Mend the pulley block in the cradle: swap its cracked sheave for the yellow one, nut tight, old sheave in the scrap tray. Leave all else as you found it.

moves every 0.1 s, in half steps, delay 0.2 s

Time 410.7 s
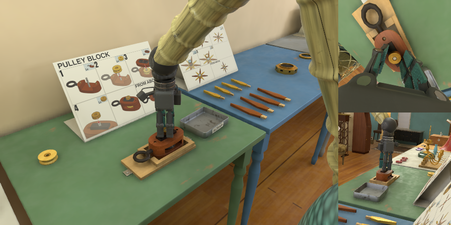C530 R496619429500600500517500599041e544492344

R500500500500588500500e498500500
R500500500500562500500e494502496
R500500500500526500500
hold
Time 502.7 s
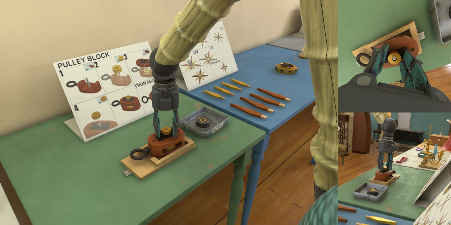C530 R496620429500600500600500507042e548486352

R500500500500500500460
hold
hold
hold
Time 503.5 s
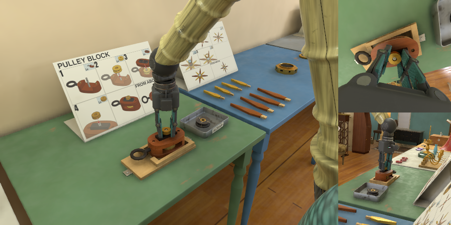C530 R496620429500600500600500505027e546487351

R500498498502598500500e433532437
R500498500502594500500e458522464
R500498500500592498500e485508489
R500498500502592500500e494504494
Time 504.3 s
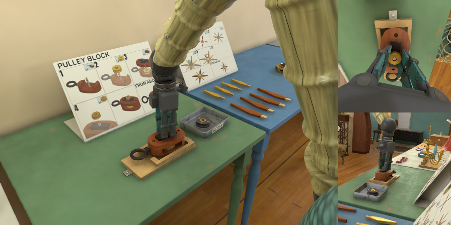C530 R496620429500600500530500405027e533493339

R500498498502594500500e504498500
R500498500502592500500e502500498
R500498500502592498500e500502498
R500498500502592498500e496502494
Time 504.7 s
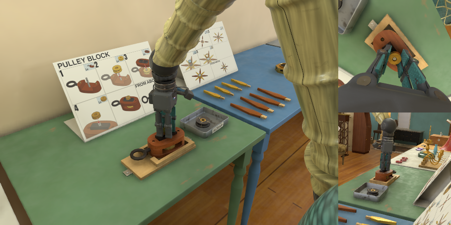C530 R496620429499600500454500411027e533492339

R500498500502594500500e498502496
R500498500502594500500e494502494
R500498500500594498500e494504494
R500498500500592498500e498502500
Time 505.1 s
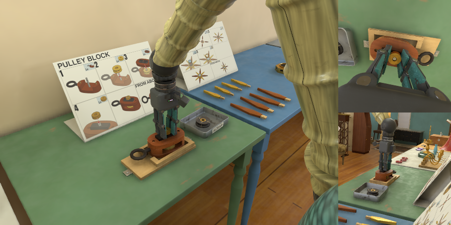C530 R496620429499600500408500461027e533492339

R500498500500592500500e502500500
R500498500502594500500e502498502
R500498500500594498500e498500498
R500498500500594500500e498502498
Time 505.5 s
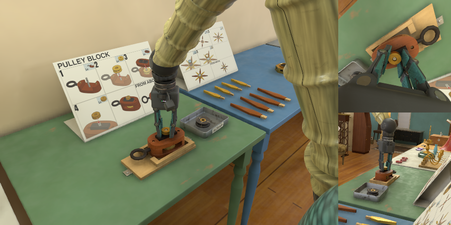C530 R496620429500600500404500529027e533492339

R500500500502594500500e498502496
R500500498502592500500e496502496
R500498500500592498500e500500500
R498498498500594500500e498502498
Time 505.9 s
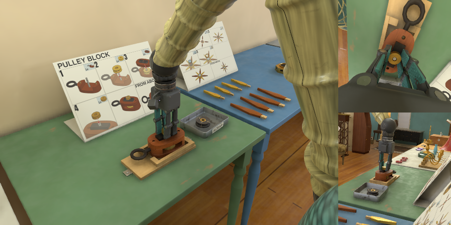C530 R496620429500600500445500584027e533493339

R500500498500594500500e502500500
R498500498500594500500e500500500
R500500500500594500500e498500500
R500500500500588500500e500500500
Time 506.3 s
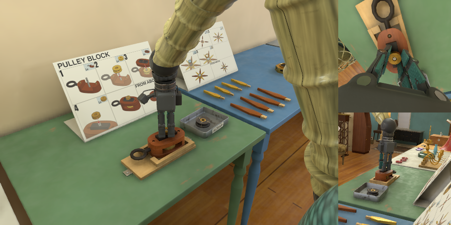C530 R496620429500600500511500599027e533493339

R500500500500558500500e502498502
R500500498500522498500
R500500500
hold
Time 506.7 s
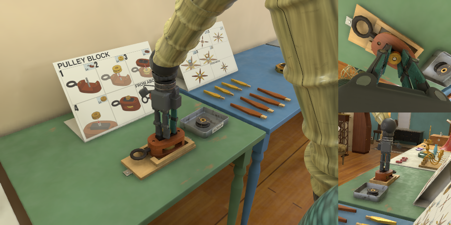C530 R496620429500600500559500581027e533493339

R500500500500500500514
hold
hold
hold
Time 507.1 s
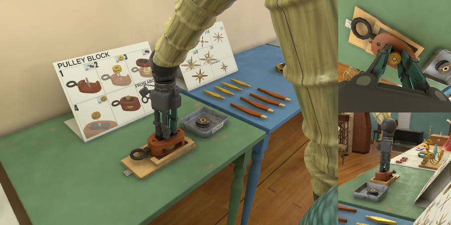C530 R496620429499600500559500581033e533493339

R500498498500496498500e506498504
R502500500500460498500e533484529
R502500500500416500500e565470557
R502500500498396502500e577466573
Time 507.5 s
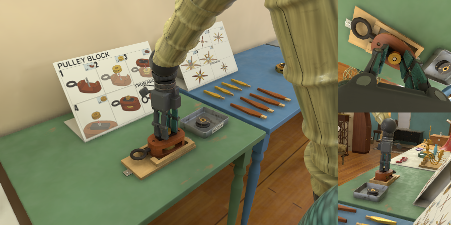C530 R496620429501600500555500583041e536491341

R500500500498396500500e561478559
R498500498500398500500e529490529
R496500498500398500500e508498508
R500500500500400500500e502500502
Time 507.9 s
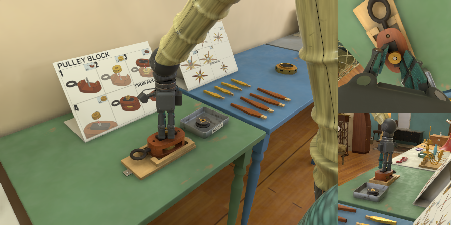C530 R496620429500600500484500599041e548486352

R502500500500400500500e500500500
R502500500498400500500e500500498
R500500498498398500500e498500498
R500500500500398500500e498500500
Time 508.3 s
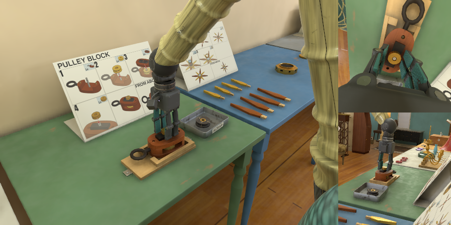C530 R496620429500600500421500561041e548486353

R500500500500400500500e500498500
R498500498500400500500e498502498
R498500498498398500500e498502498
R500500498498398500500e498500498
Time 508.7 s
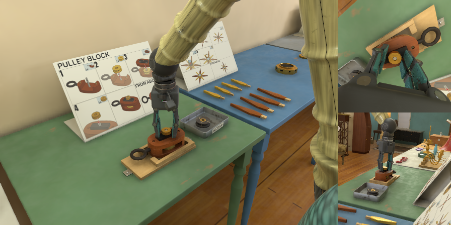C530 R496620429500600500401500490041e548486352

R500500500500398500500e498500500
R500500500500398500500e500500498
R500500498500398500500e500500500
R502500500500400500500e500500500
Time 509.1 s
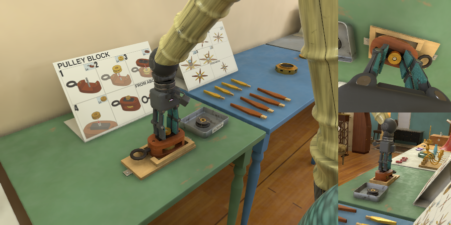C530 R496620429500600500435500424041e548486352

R502500500498400500500e500500500
R502500500498398500500e500500500
R500500500500398500500e500500500
R500500500500398500500e498500500
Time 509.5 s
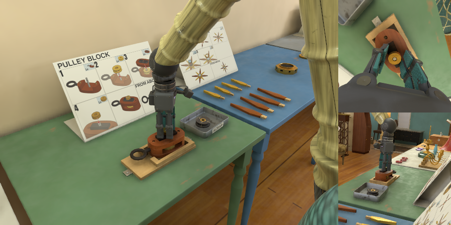C530 R496620429500600500505500400041e548486352

R500500498500398500500e498500498
R500500500500400500500e498500498
R500500500500400500500e500500500
R500500500500398500500e500502500
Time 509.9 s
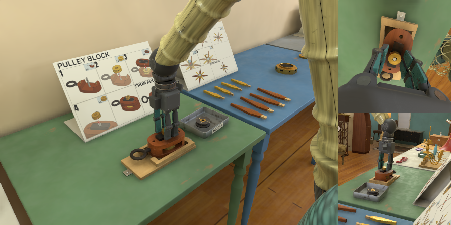C530 R496620429500600500573500431041e548486352

R500500498498398500500e498502500
R500500498498422498500e496502500
R498500498500462500500
hold
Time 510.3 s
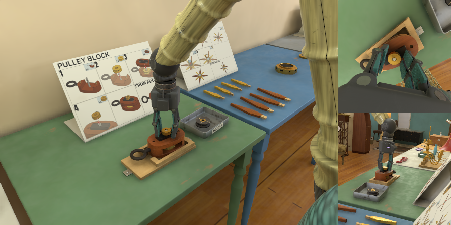C530 R496620429500600500600500498041e548486353

hold
hold
R500500500500500500460
hold
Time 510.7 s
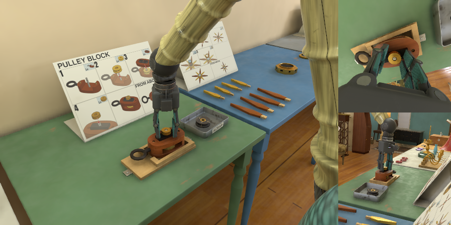C530 R496620429500600500600500507041e549486353

hold
hold
hold
hold
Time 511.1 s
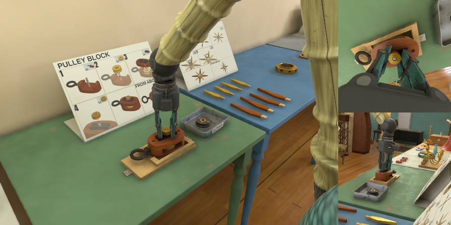C530 R496620429500600500600500507027e549486353

R500500500500526498500
R502500500500570498500
R500500500500596500500
R500500500502598498500
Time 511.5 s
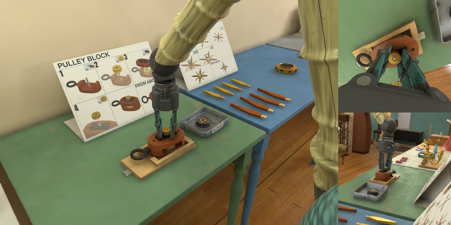C530 R496620429500600500599500484027e544488348

R500500500502594498500e448524454
R500500500502592500500e479510483
R502500500500590500500e494502494
R500500498500590500500e498502498
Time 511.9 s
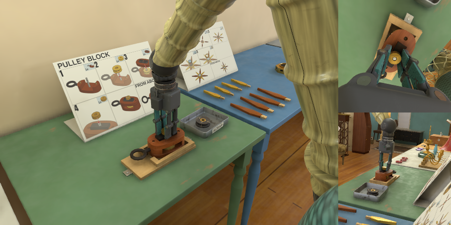C530 R496620429500600500571500429027e534492340

R500500498500590500500e502500502
R500500498500590500500e502500502
R500500500500592498500e500500500
R500500500500590498500e496502498
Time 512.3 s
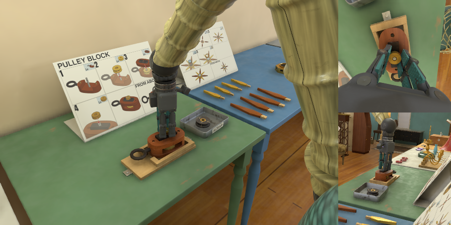C530 R496620429499600500503500400027e533492339

R502500500500592500500e494502496
R502500500502594498500e494502496
R500500500500592498500e498502500
R500500500500592498500e496504498
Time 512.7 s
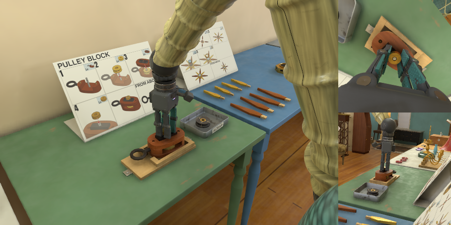C530 R496620429500600500447500415027e533493339

R500500500500592500500e496502498
R500500500500592500500e496502498
R500500500500592498500e498502500
R500500500500592498500e498500500
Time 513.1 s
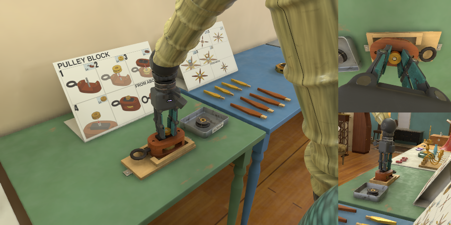C530 R496620429500600500403500475027e533493339

R500502500500592500500e498500500
R500502500502592500500e496502496
R500502500500592498500e498502500
R500502500500594498500e496502498
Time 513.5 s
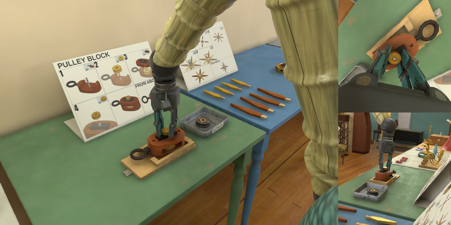C530 R496620429499600500408499540027e533492339

R500502500500596498500e494504496
R500502500500592498500e496502498
R500502500500590500500e498500500
R500502500500592500500e496500500
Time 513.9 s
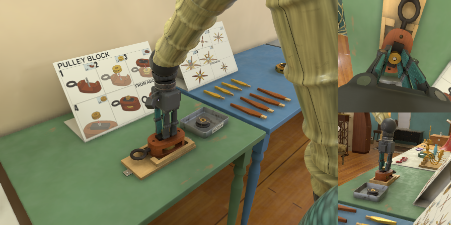C530 R496620429500600500447500585027e533493339

R500502500500594500500e492502496
R500502500500592500500e494504496
R500502500500584498500e496502500
R500502500500578498500e490506494
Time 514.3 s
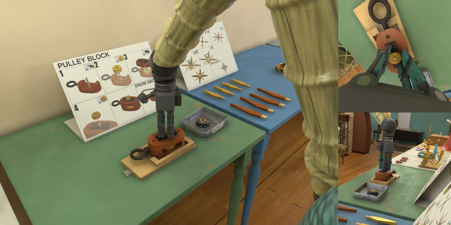C530 R496620429500600500516500599028e533492339

R500502500500566498500e492504494
R502502500502546500500e498502498
hold
R500502500
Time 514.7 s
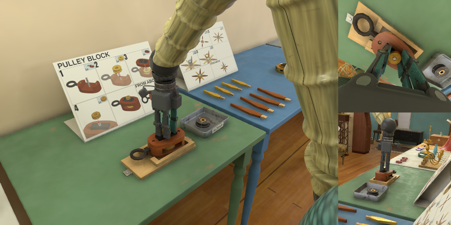C530 R496620429500600500555500583028e534492340

hold
hold
R500502500500506498540
R500502500500506498540
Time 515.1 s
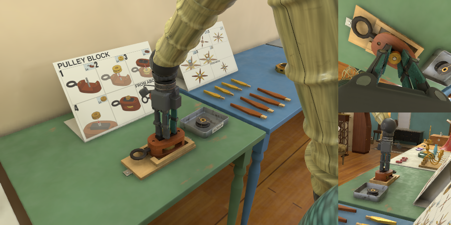C530 R496620429500600500557500582028e534492340

R500500500500506500540
R500498500500506500540
R500498498500502500511
hold
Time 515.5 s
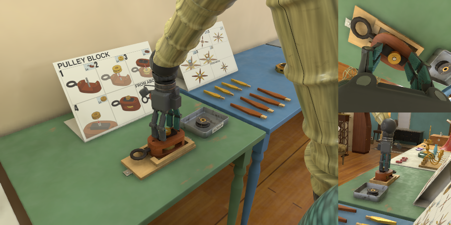C530 R496620429500600500559500581079e533492339

hold
hold
R500488500
R500466500e511496483
R502440502e533484484
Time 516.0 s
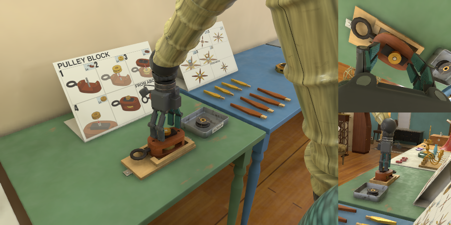C530 R496620429500600500559500581080e533492339

R502420502e543480482
R504408510e541484480
R509408514e533488482
R511422518e528490491
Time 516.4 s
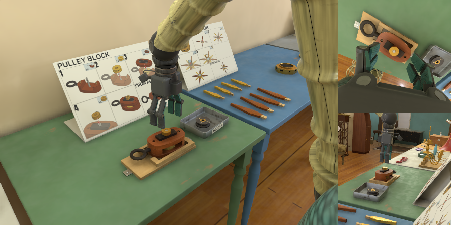C530 R497603430499600500559500581080e541489334

R511444516e518492497
R507470512e510496502
R502488504e502500502
hold
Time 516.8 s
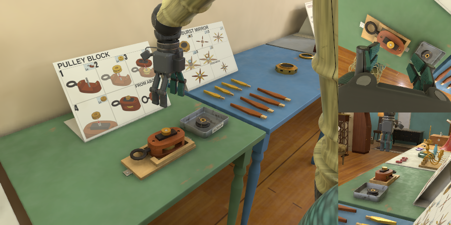C530 R499591433499600500559500581080e546487333

R500500500
hold
hold
hold
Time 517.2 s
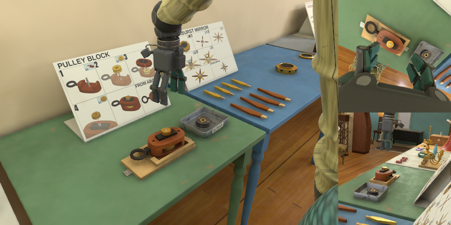C530 R499590433500600500559500581080e546487333

hold
hold
hold
hold
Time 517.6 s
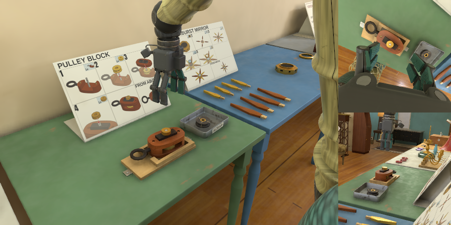C530 R499590433500600500559500581080e546487333

done
